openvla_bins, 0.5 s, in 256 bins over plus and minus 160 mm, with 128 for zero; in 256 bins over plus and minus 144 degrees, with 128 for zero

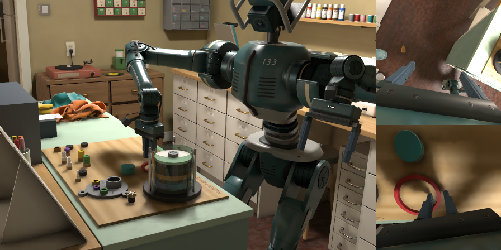R -133 107 1588, -2 96 28, -65 -22 73, 26. L 327 64 1110, -27 96 2, -69 -21 69, 110. Base. Camera 575, 2 -96 -27

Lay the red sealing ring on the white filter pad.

128 136 131 128 128 128 16 128 128 128 128 128 128 255 128 128 128
